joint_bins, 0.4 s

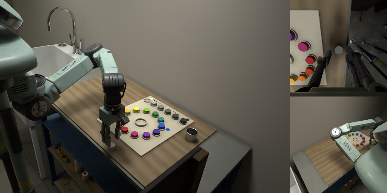R joints -10 110 70 126 62 93 -30, 405 -302 64, 0 0 -100, -100 0 0, 42. Torso joints 580. Base. Camera -28 -850 678, 64 58 -51, 71 -70 9

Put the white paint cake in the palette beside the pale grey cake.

128 124 137 134 136 121 126 90 128 128 128 128
